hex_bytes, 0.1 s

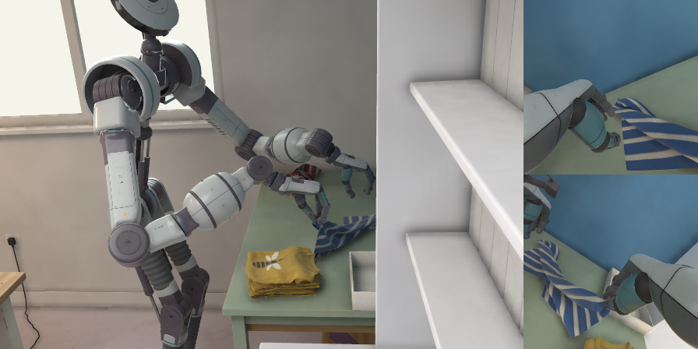R 130 741 1559, 31 95 -4, 94 -32 -10, 0, tips 21 47 154, 31 62 155, 6 62 154. L 316 792 1866, 14 99 1, -98 14 -17, 38, tips 22 -29 153, 30 -87 155, 6 -87 154. Base. Camera 1685, -2 35 94, 100 7 0

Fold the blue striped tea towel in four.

800800800800800800FFF8008008008008008008008008007F38A583F7AB8057CEAE6800800800800800800800800800800800800
